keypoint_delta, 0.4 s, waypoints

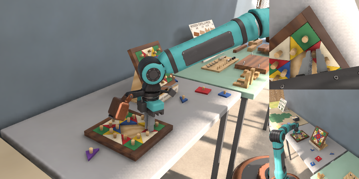R 58 487 794, 0 100 0, 49 0 -87, 12. Base. Camera 526, 0 39 92, 100 -1 0

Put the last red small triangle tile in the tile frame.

R500501500493499514507499487 B500500500
